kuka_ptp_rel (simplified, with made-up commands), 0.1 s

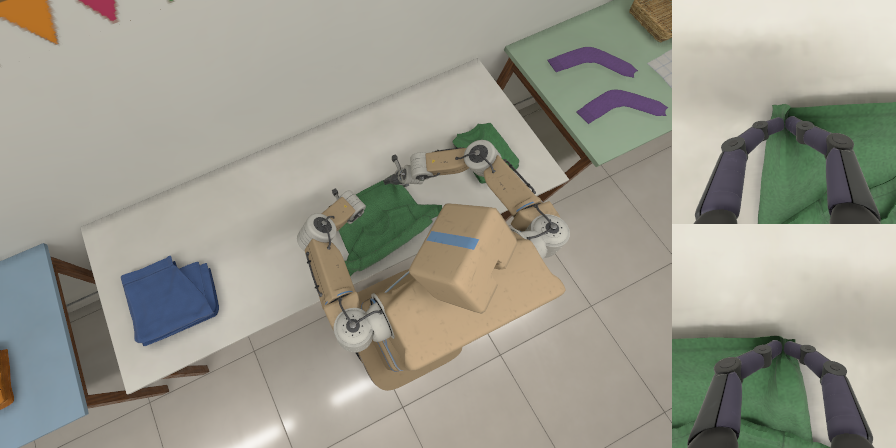R joints 82 7 -124 69 -43 -19 -117, 523 -149 46, 43 1 -90, 1 -100 0, 0, tips 0 -10 144, 0 7 144. L joints 82 0 -124 71 -50 -22 -101, 495 114 47, 42 4 -91, 10 -100 0, 0, tips 0 9 144, 0 -6 144. Torso joints 568. Base. Camera -28 331 1512, 30 -12 -94, -43 -90 -2

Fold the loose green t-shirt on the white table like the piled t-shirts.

R: PTP_REL {A1 1.34, A2 0.21, A3 0.67, A4 1.29, A5 -1.39, A6 0.21, A7 0.81}
R: SET_index({index_x 0.0, index_y -1.9, index_z -0.8})
L: PTP_REL {A1 1.39, A2 0.38, A3 0.86, A4 1.60, A5 -1.45, A6 0.21, A7 0.89}
